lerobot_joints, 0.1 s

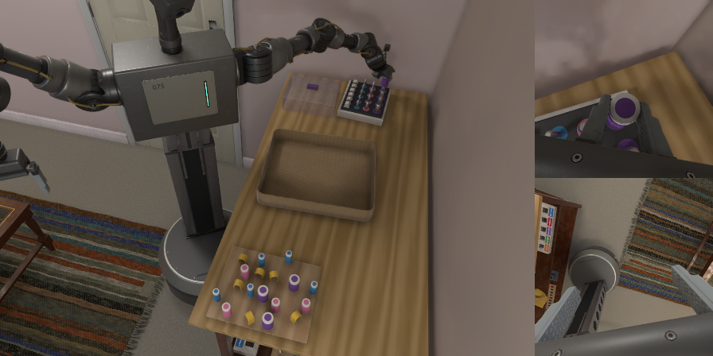R joints -18 139 28 107 -75 44 133, 431 -423 472, 0 0 -100, 0 -100 0, 110. L joints 100 128 -120 47 -35 -15 -56, -189 977 130, -26 62 -74, 92 39 0, 32. Torso joints 855. Base. Camera 1154 -25 1194, -63 19 -75, 29 96 1
{"right_j1.pos": -17.7, "right_j2.pos": 138.9, "right_j3.pos": 27.9, "right_j4.pos": 106.5, "right_j5.pos": -75.3, "right_j6.pos": 44.2, "right_j7.pos": 132.5, "right_grip.pos": 100, "left_j1.pos": 100.0, "left_j2.pos": 128.2, "left_j3.pos": -120.0, "left_j4.pos": 47.3, "left_j5.pos": -34.7, "left_j6.pos": -14.7, "left_j7.pos": -55.9, "left_grip.pos": 29, "t1.pos": 855.0, "forward.pos": 0.0, "left.pos": 0.0, "turn_left.pos": 0.0}

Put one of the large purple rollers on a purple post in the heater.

{"right_j1.pos": -17.7, "right_j2.pos": 139.0, "right_j3.pos": 27.9, "right_j4.pos": 106.5, "right_j5.pos": -75.2, "right_j6.pos": 44.2, "right_j7.pos": 132.5, "right_grip.pos": 100, "left_j1.pos": 105.1, "left_j2.pos": 127.4, "left_j3.pos": -125.1, "left_j4.pos": 43.3, "left_j5.pos": -32.0, "left_j6.pos": -13.9, "left_j7.pos": -57.5, "left_grip.pos": 24, "t1.pos": 855.0, "forward.pos": 0.0, "left.pos": -0.2, "turn_left.pos": 0.0}
